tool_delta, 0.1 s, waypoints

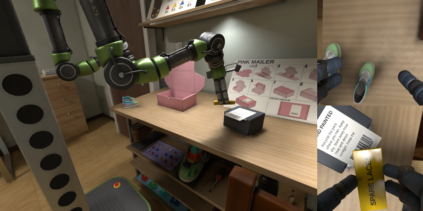R 257 223 587, 15 94 -29, -43 -20 -88, 30, tips 0 -23 145, 12 24 146, -12 24 146. L -162 203 1002, 7 96 26, 70 14 -70, 70, tips 0 45 146, 12 -42 147, -12 -43 147. Base. Camera 1147, -3 36 93, 100 9 0

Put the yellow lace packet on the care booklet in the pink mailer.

R336486451500505430486t500507498i500493498m500493498 L451401546524504502485t500490499i500509500m500510500 B500500500
